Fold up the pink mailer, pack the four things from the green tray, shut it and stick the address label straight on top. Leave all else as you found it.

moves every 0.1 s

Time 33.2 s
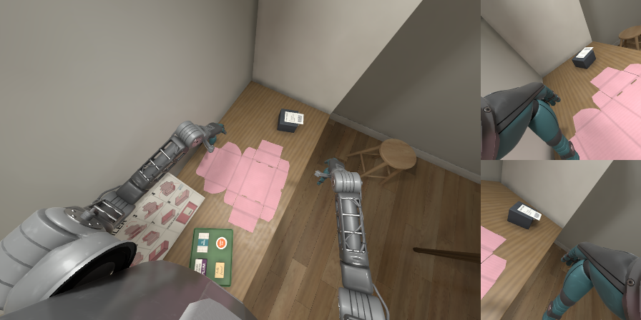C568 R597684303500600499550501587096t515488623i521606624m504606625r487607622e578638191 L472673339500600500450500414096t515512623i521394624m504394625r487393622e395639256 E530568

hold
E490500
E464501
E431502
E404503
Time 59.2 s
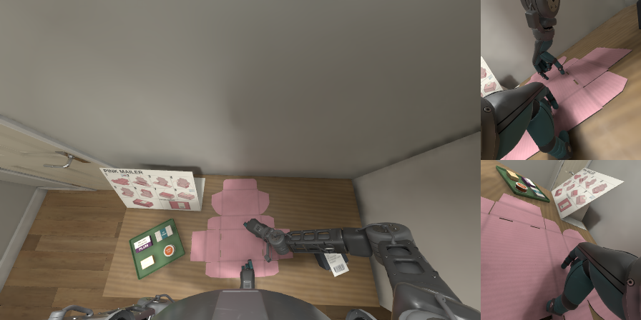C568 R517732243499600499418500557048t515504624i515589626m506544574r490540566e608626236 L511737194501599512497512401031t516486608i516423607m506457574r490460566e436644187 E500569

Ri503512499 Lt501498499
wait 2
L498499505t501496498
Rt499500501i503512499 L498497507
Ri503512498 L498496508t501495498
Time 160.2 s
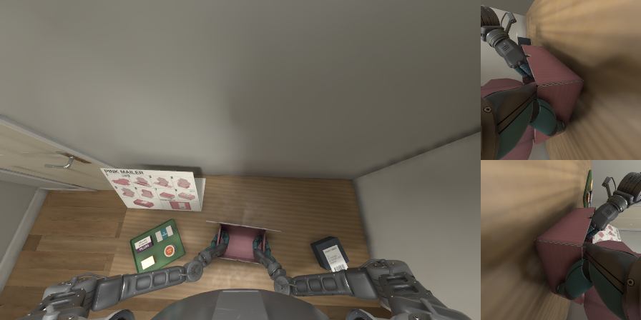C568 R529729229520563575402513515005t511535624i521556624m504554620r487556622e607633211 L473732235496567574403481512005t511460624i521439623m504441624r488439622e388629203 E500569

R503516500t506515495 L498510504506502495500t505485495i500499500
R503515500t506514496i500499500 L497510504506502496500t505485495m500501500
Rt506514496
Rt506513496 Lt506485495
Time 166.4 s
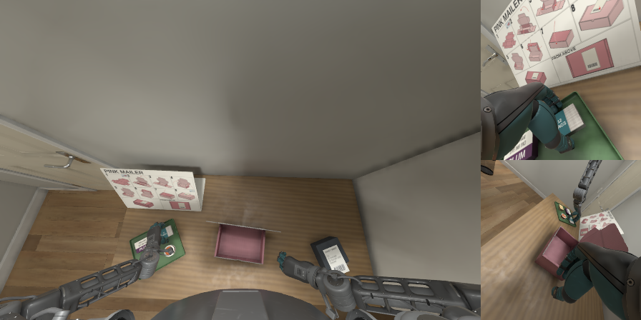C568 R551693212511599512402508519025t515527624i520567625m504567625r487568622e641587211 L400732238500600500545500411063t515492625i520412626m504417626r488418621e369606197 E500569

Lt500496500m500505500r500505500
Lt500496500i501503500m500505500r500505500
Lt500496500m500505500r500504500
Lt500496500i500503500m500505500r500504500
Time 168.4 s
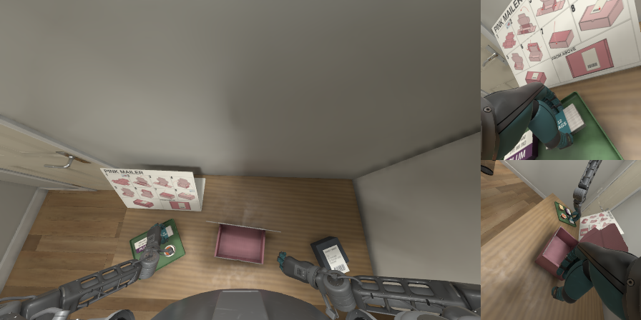C568 R551693212511599512402508519025t515527624i520567625m504567625r487568622e641587211 L400731238500600500545500411044t516486624i521427625m504427625r488426621e369606197 E500569

L502484499
L508466498
L516453497500501500500
L527452496500503500500e487474509
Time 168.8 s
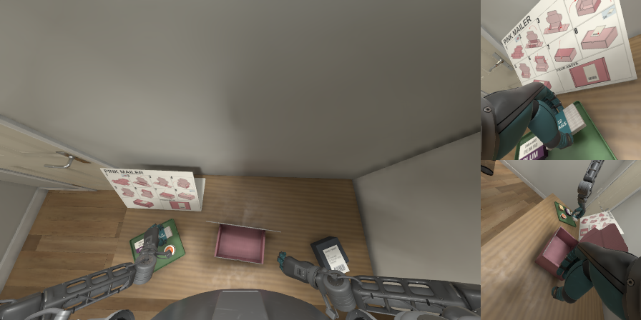C568 R551693212511599512402508519025t515527624i520567625m504567625r487568622e641587211 L404717238500600500545500411044t516486624i521427625m503427625r488427622e364598198 E500569

L536461494500504500500t500479496i500514497r500502500
L547474492500506500500
L554484489500508500500
L560491489500510500500
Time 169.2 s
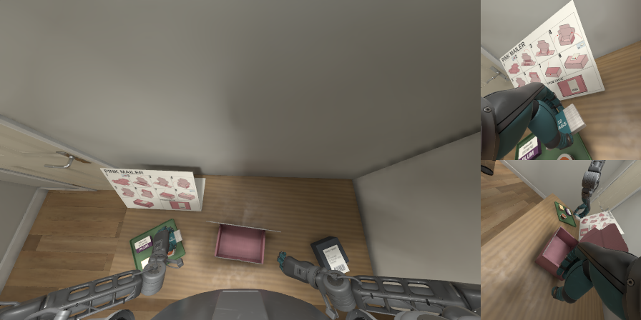C568 R551693212511599512402508519025t515527624i520567625m504567625r487568622e641587211 L423708234500600500536500407045t516487624i521427625m504427625r488427622e364598198 E500569

L562494489500510500500
L563496489500510500500
L563496489500510500500e526536489
L562497490499511500500t499478497r500503499
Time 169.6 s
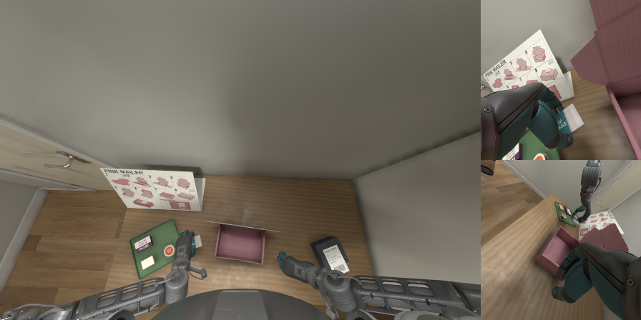C568 R551693212511599512402509519025t515527624i520567625m504567625r487568622e641587211 L449706229499600500523500403045t516487624i521427625m504427625r488427622e374612192 E500569

L562497491500511500500
L563498491500510499500
L564498492500510499500
L563499493499510499500e541532497
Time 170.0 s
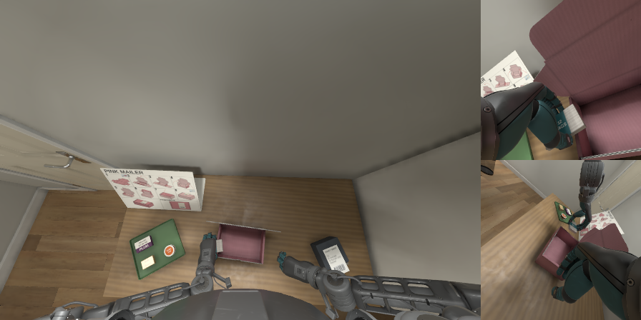C568 R551693212511599512402509519025t515527624i520567625m504567625r487568622e641587211 L474705226500600500508500400045t515487624i521428625m504427625r488427621e388626188 E500569

L563499493500510500500e543530500
L563499493500510500500e545527501
L563499493500511500500e546524500
L558503493499510500500e544520501
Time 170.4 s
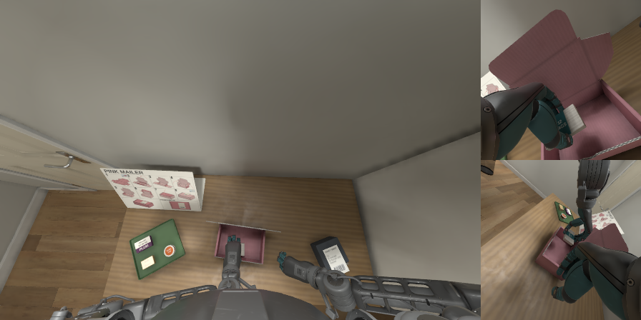C568 R551693212511599512402509519025t515527624i520567625m504567625r487568622e641587211 L499705223499600501493500400045t515487624i521428625m504427625r488427621e406637188 E500569

L551510494499509499500e541516503
L539523497500506499500e534512506
L527536499500504499500
L515549502500502500500
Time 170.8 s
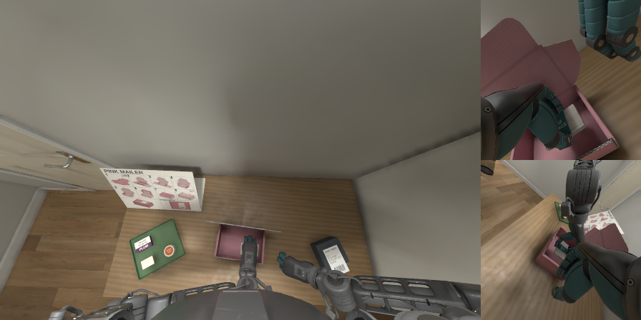C568 R551693212511599512402509519025t515527624i520567625m504567625r487568622e641587211 L514715221500600500486500401045t515487624i521428625m504427625r488427621e420642190 E500569

L506555503
L501545503
L499529501
L500513500
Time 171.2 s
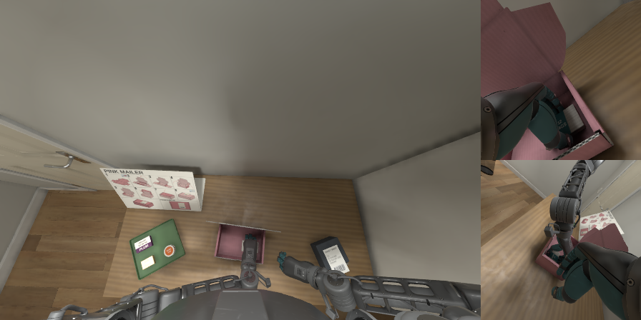C568 R551693212511599512402509519025t515527624i520567625m504567625r487568622e641587211 L514731222499600500486500401045t515487624i521428625m504427625r488427621e428644192 E500569

Lt501478497i500512498
hold
hold
hold
L500501500t500488499i500506499m500503499r500501500
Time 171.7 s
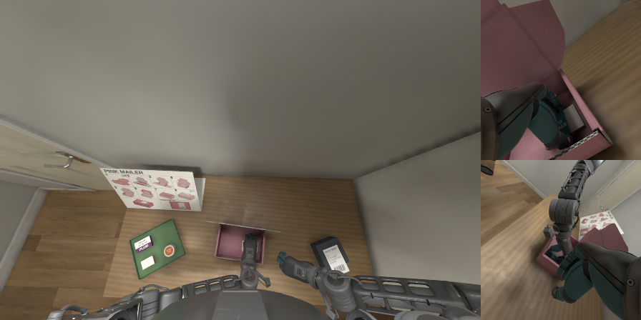C568 R551693212511599512402508519025t515527624i520567625m504567625r487568622e641587211 L515732222500600500486500401045t515487624i521428626m504427625r488427621e428644192 E500569

L500502500t499500500i500500499m500501500r500500501
Lt500502500i500498500m500498500r500498500
L500500500t500504500i500496500m500496500r500496500
L499497500t500509500i500486500m500487500r500487500
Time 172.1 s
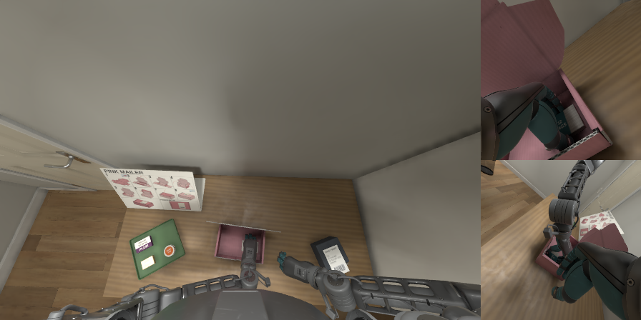C568 R551693212511599512402508519025t515527624i520567625m504567625r487568622e641587211 L515732222500600500486500401050t515490625i521425626m503425625r488425622e428644192 E500569

L499491500t500517499i500478500m500479500r500483501e495499502
L499471498t500510500i500483500m500483500r500483500e487497499
L499451497t500504500e481495494
L492445496t500498500e477494490
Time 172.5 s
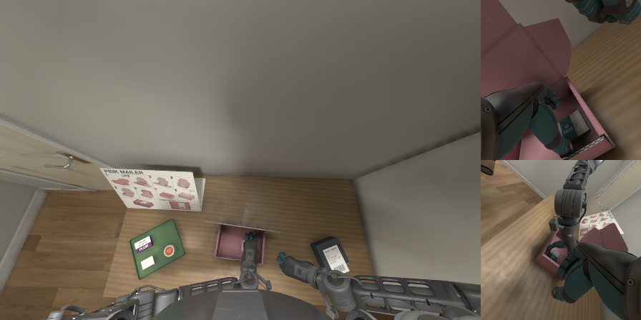C568 R551693212511599512402508519025t515527624i520567625m504567625r487568622e641587211 L514722222500600500485500401083t515503624i521405626m503406625r487406622e424643191 E500569

L483451497500498500500e475492490
L470465499500495500500e469490492
L458478500500493500500m501500500e463486493
L445492502500492501500e457483496
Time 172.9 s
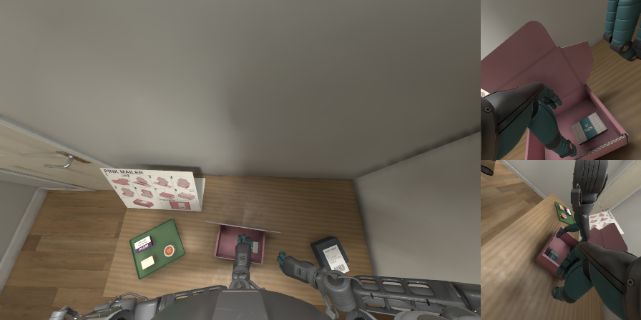C568 R551693212511599512402508519025t515527624i520567625m504567625r487568622e641587211 L504706221501600500491500400081t515501624i521405626m504405625r487405622e411639188 E500569

L438499501500491501500e453478497
L435503502501490501500e453475499
L436503502501490500500e455472500
L436503502501490500500e457469502
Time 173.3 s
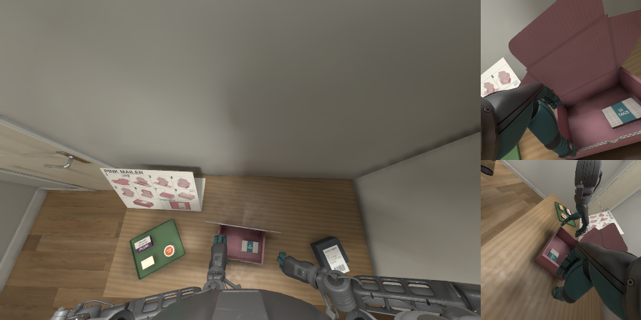C568 R551693212511599512402508519025t515527624i520567625m504567625r487568622e641587211 L482706222500600500502500400081t515501624i521405626m504405625r487405622e393629188 E500569

L436502502500490500500e459467504
L435502502500490500500e462465506
L436503502500490500500e465465508
L436503501500490501500e468464509
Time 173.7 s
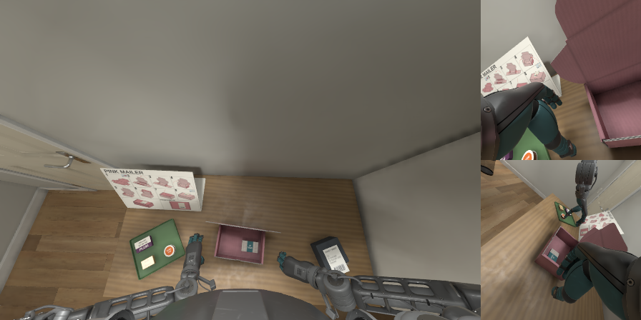C568 R551693212511599512402508519025t515527624i520567625m504567625r487568622e641587211 L456707223501600500516500401081t515501624i521405626m504405625r487405622e377615190 E500569

L436503502500490501500e471464511
L436503502500490500500
L436503502500490500500
L436503501501490500500
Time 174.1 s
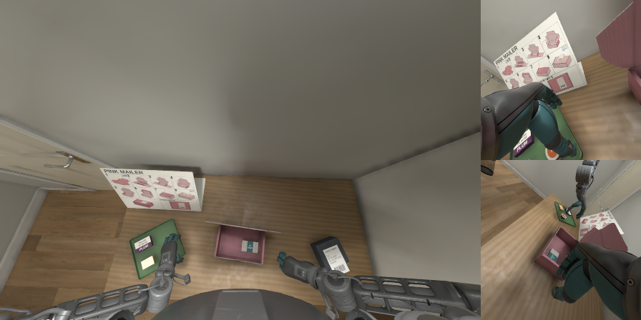C568 R551693212511599512402508519025t515527624i520567625m504567625r487568622e641587211 L430708224500600500530500405081t515501624i521405626m504405625r487405622e366600195 E500569

L436503501501490501500
L437506502500491501500
L439510502500493500500
L440516502500495500500
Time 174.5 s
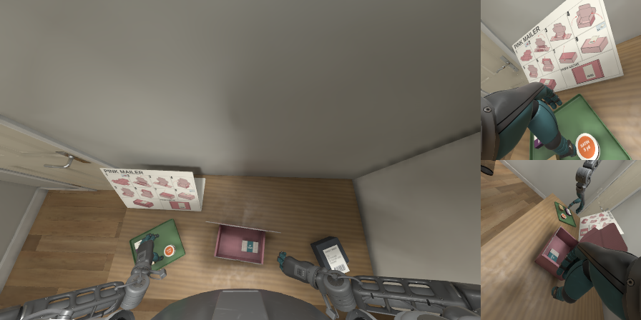C568 R551693212511599512402508519025t515527624i520567625m504567625r487568622e641587211 L402711225500600500543500410081t515501624i521405626m504405625r487405622e361589200 E500569

L442522502500496500500
L445529502
L449531502
L467521501
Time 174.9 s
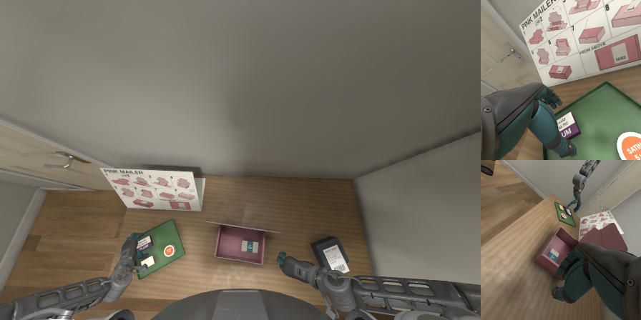C568 R551693212511599512402508519025t515527624i520567625m504567625r487568622e641587211 L381720225500600500546500411081t515501624i521405626m504405625r487405622e361589200 E500569

L487508500
hold
hold
L500500500
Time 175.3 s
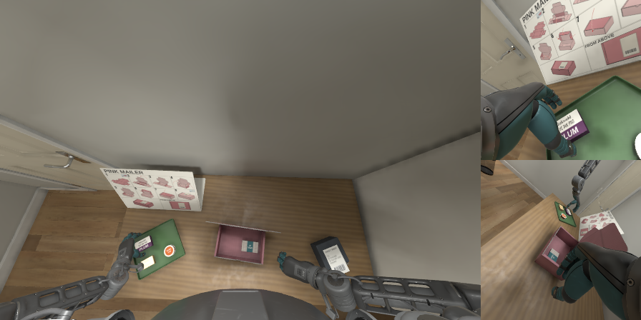C568 R551693212511599512402508519025t515527624i520567625m504567625r487568622e641587211 L376723226500600500546500411081t515501624i521405626m504405625r487405622e361589200 E500569

L500505500500502500500t500495500i500504500m500505500r500504500
L499515499500504500500
L499521499500505500500t500495500m500505500r500504500
L500520499t500495500i500503500m500505500r500504500
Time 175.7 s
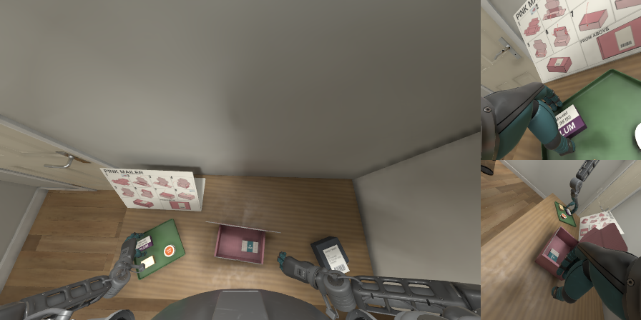C568 R551693212511599512402508519025t515527624i520567625m504567625r487568622e641587211 L375729225500600500542500409071t515496624i521409626m504410625r488409622e362594198 E500569

L500513501t500495500i500503500m500505500r500504500
L500506501t500495500i500504500m500505500r500504500
Lt500495500i500504500m500505500r500504500
Lt500495500i500504500m500505500r500505500
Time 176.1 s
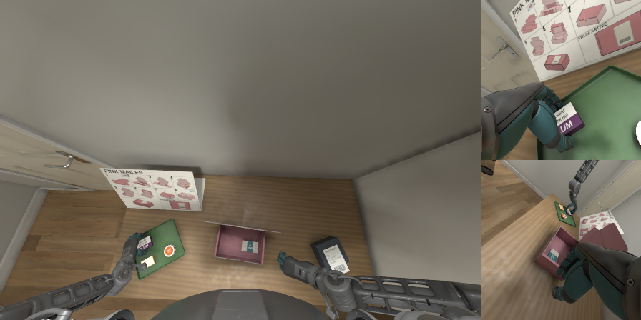C568 R551693212511599512402508519025t515527624i520567625m504567625r487568622e641587211 L375732226500600500542500409060t515490624i521414626m504417625r488414622e364597197 E500569

Lt500495500i500504500m500505500r500505500
Lt500496500i500504500m500505500r500505500
Lt500496500i500504500m500505500r500505500
Lt500496500i500505500m500505500r500505500
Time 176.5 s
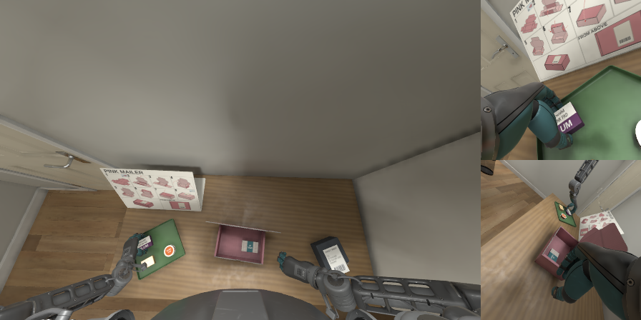C568 R551693212511599512402508519025t515527624i520567625m504567625r487568622e641587211 L375732225500600500542500409051t515486624i521419626m504422625r488421622e364597197 E500569

Lt500501500i500504500m499500500r500505500
Li500505500r500505500
Li500505500r500506500
Li500506500r500500499
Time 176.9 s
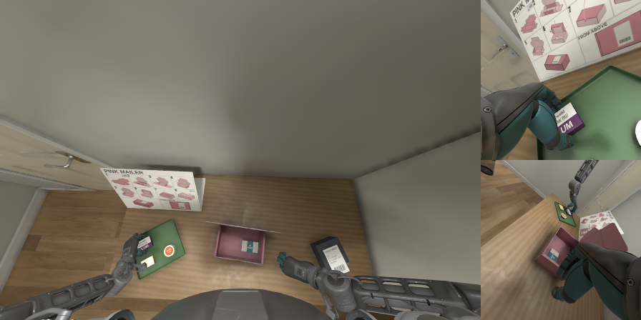C568 R551693212511599512402508519025t515527624i520567625m504567625r487568622e641587211 L375732225500600500542500409051t515489624i521424626m504422625r488426622e364597197 E500569

Lt500494500i500502500m500502500r500501500
Lt501485499i500504499m501504499r500501500
Lt501478497i500509498m501506499r500502500
Lt501478497i500511498r500504499
Lt501478496i499514497m500507498
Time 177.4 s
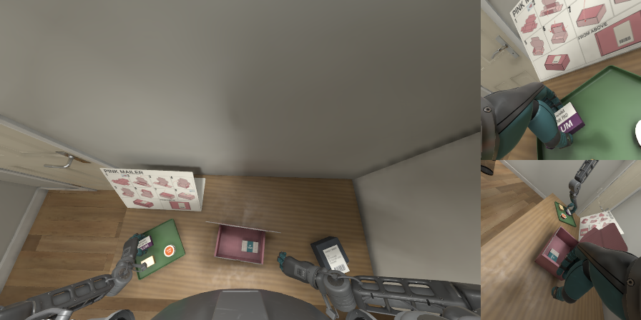C568 R551693212511599512402508519025t515527624i520567625m504567625r487568622e641587211 L375732225500600500542500409047t516486624i521423626m504424625r487425622e364597197 E500569

hold
Lm500506499
Li500513498
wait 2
L500493500
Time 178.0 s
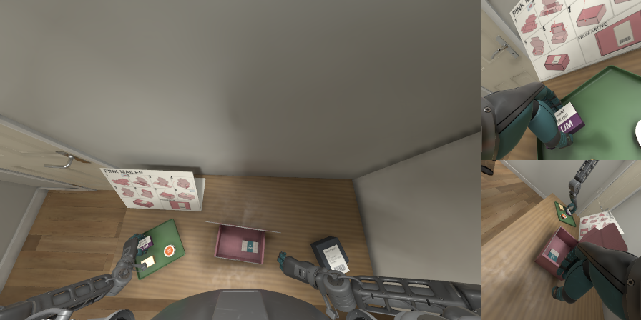C568 R551693212511599512402508519025t515527624i520567625m504567625r487568622e641587211 L375732225500600500542500409047t516486624i521424625m504424625r487425622e364597197 E500569

L501483500
L507466500
L516454500500501500500
L527453500500502500500t499479496
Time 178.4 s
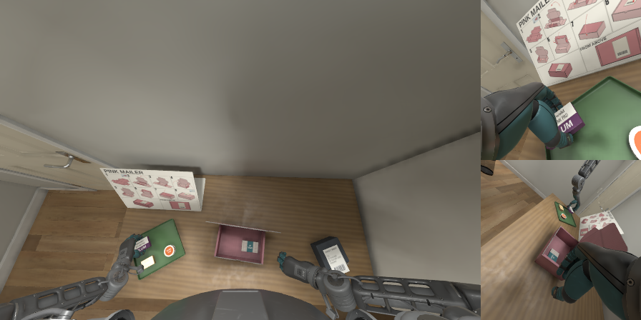C568 R551693212511599512402508519025t515527624i520567625m504567625r487568622e641587211 L377722225500600500542500409047t516486624i521424625m504424625r487425622e360587201 E500569

L536461500500504500500
L547474500500506500500
L555485500500508500500
L561493501500509500500
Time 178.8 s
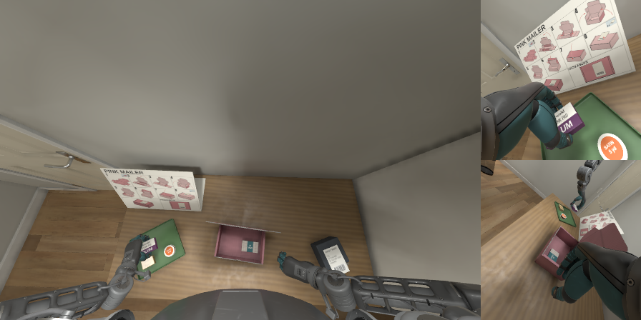C568 R551693212511599512402508519025t515527624i520567625m504567625r487568622e641587211 L392708226500600500536500407047t515486624i521424625m504424625r487425622e359582202 E500569

L563496501500509500500e508527492
L563497501500510500500e510530490
L563497502500510500500
L563497500500510499500
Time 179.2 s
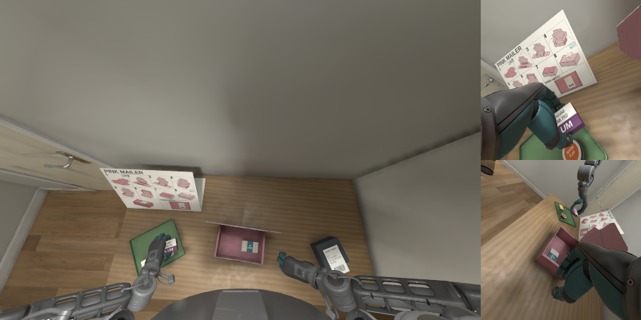C568 R551693212511599512402508519025t515527624i520567625m504567625r487568622e641587211 L418707226499600500523500403047t515486624i521424625m504424625r487425622e363594198 E500569

L563497501500509499500
L563497501500510500500
L563497500500510500500
L563497501500510500500e528538493
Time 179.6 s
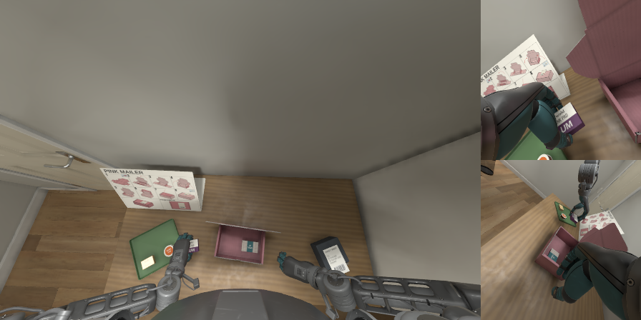C568 R551693212511599512402509519025t515527624i520567625m504567625r487568622e641587211 L446706226500600500508500400047t515486624i521424625m504424625r487425622e371609192 E500569

L563497501500509500500
L564497501499510499500
L562498500499510499500
L557503502500509500500e538533500
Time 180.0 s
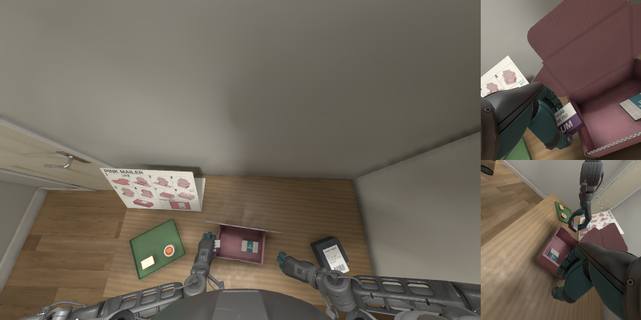C568 R551693212511599512402509519025t515527624i520567625m504567625r487568622e641587211 L472705226500600500494500400047t515486624i521424625m504424625r487425622e385624190 E500569

L551510502500508500500e537530503
L539523502500506500500e533524505
L527535502500504499500
L514548503500502499500
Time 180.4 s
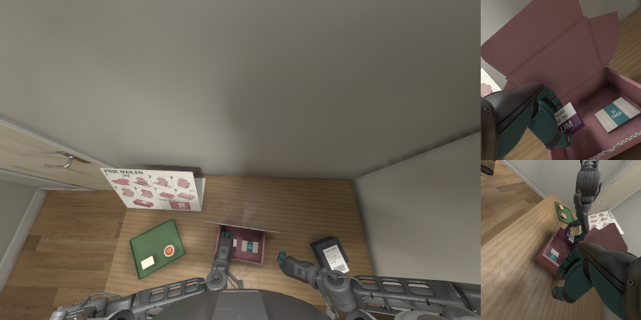C568 R551693212511599512402509519025t515527624i520567625m504567625r487568622e641587211 L487711227499600500486500401047t515486624i521424625m504424625r487425622e399634191 E500569

L506554504
L501545503
L500529502
L499513500
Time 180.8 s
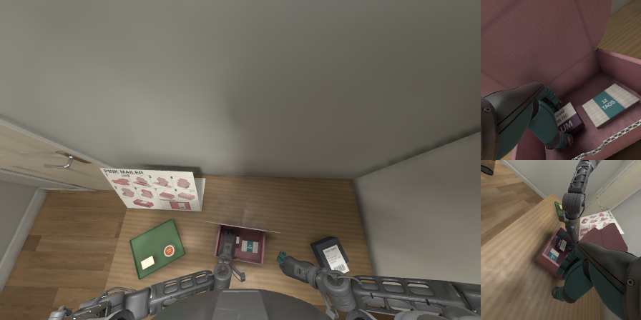C568 R551693212511599512402509519025t515527624i520567625m504567625r487568622e641587211 L490730228500600500485500401047t515486624i521424625m504424625r487425622e406638192 E500569

hold
hold
L500500500
hold
L500501500500500501500t500489498i500506499m500503499r500502500
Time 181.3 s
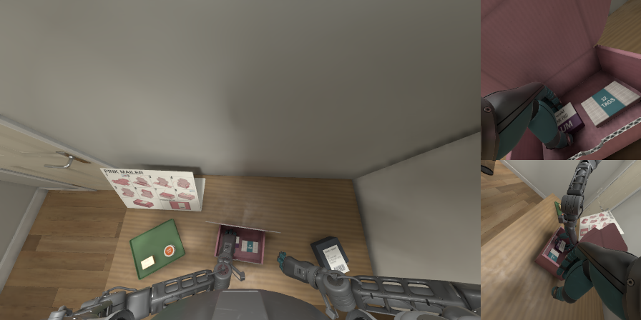C568 R551693212511599512402508519025t515527624i520567625m504567625r487568622e641587211 L490732228500600500485500401047t515486624i521424625m504424625r487425622e407638192 E500569

L500502500t499500500i500501500m500501500r500501500
Lt500502500i500498500m500498500r500498500
Lt500503500i500495500m500495500r500495500
L500498500t500509500i500488500m500487500r500487500
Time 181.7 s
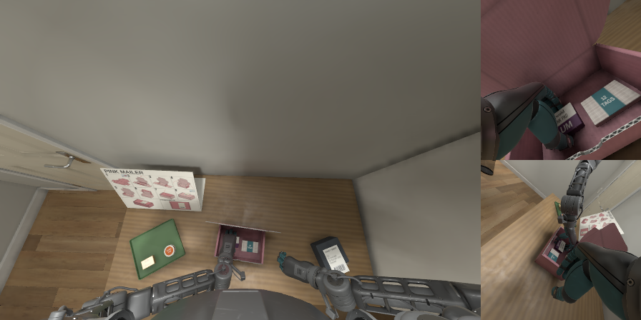C568 R551693212511599512402508519025t515527624i520567625m504567625r487568622e641587211 L490732228500600500485500401052t515489624i521422626m504422625r487423622e407639192 E500569

L500495500t500510500i500488500r500487500e497500503
L500482499t500505500i500493500e491497501
L499461498e483492497
L496448495t500498500e478487493
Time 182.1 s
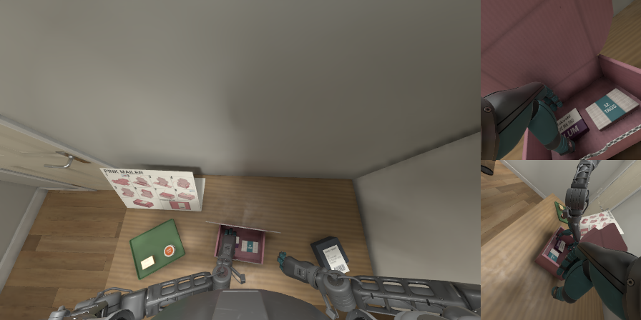C568 R551693212511599512402508519025t515527624i520567625m504567625r487568622e641587211 L490722227500600500485500401070t515496624i521411626m504411625r487411622e404637192 E500569

L490448494500498500500e476485492
L480459493500496500500e474483492
L469471492500494500500e471480493
L456484490500492500500e467475494
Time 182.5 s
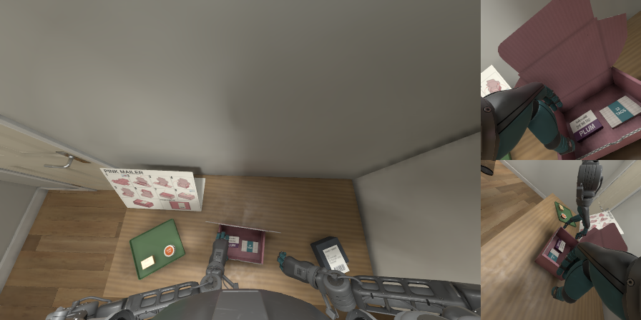C568 R551693212511599512402508519025t515527624i520567625m504567625r487568622e641587211 L481707224500600500491500400069t515495624i521411626m504411625r487411622e393630189 E500569

L447495489500489500500e465471495
L441502488500488500500e465468497
L440504487500488500500e467466499
L439503488501488501500e470466501
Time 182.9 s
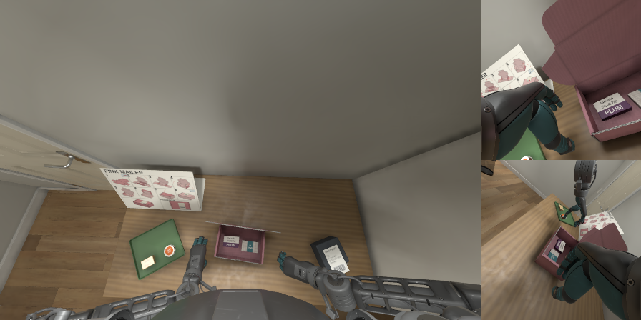C568 R551693212511599512402508519025t515527624i520567625m504567625r487568622e641587211 L457707220501600500507500400069t515495624i521411626m504411625r487411622e379618188 E500569

L439503487501488501500
L439504488500488500500
L440504487500488500500
L440504488500488500500
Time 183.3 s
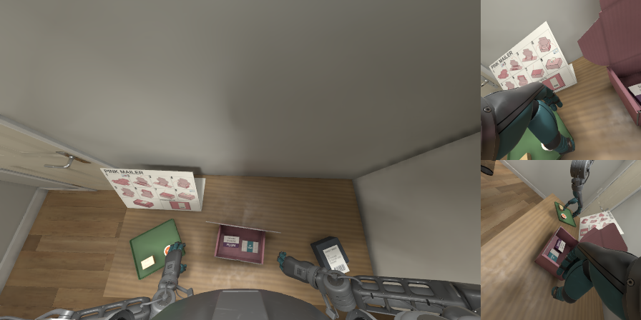C568 R551693212511599512402508519025t515527624i520567625m504567625r487568622e641587211 L433708215500600500524500403069t515495624i521411626m504411625r487411622e369604190 E500569

L440504487500488501500
L440505488500489501500
L441507488500489500500
L443512488500491500500
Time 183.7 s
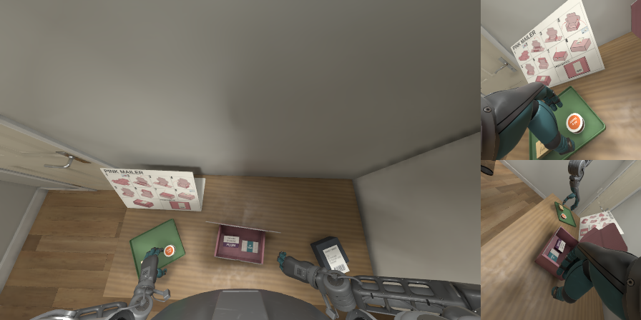C568 R551693212511599512402508519025t515527624i520567625m504567625r487568622e641587211 L409711210500600500538500408069t515495624i521411626m504411625r487411622e363593194 E500569

L445518489500493500500
L449526490500495500500
L451533490
L463529492
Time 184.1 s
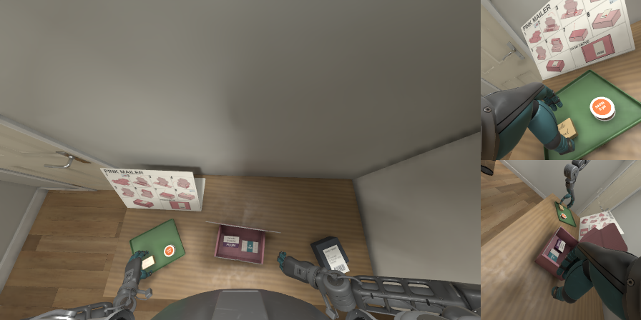C568 R551693212511599512402508519025t515527624i520567625m504567625r487568622e641587211 L388721206501600500544500410069t515495624i521411626m504411625r487411622e362591194 E500569

L481516495
hold
hold
hold
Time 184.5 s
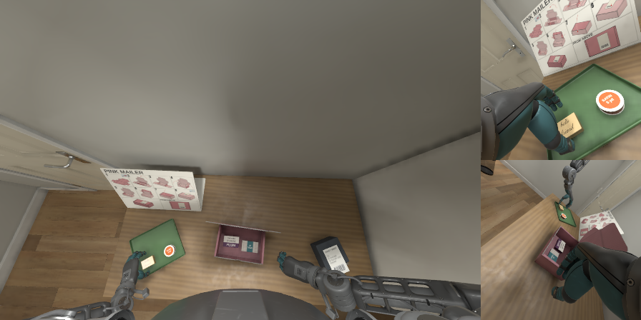C568 R551693212511599512402508519025t515527624i520567625m504567625r487568622e641587211 L385724205500600500544500410069t515495624i521411626m504411625r487411622e363593193 E500569

L498503498500501501500t500495500i500504500m500505500r500505500
L496507497
L497512497500501500500t500495500i500504500m500505500r500505500e504510499
L499515499t500496500i500504500m500505500r500505500
